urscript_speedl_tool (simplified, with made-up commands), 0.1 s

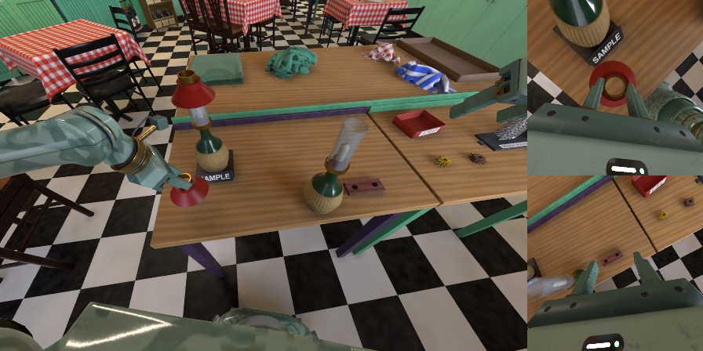R 366 179 269, 9 83 55, 99 -1 -16, 63. L -210 380 278, 31 91 27, 66 1 -76, 39. Camera 507, 0 80 61, 100 0 0

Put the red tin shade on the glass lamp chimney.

right: speedl(in_tool([0.000, 0.000, 0.000, 0.00, 0.00, 0.00]), a=5)
right: rq_move(109)
left: speedl(in_tool([0.193, 0.057, -0.104, 0.00, 0.00, 0.00]), a=5)
left: rq_move(178)
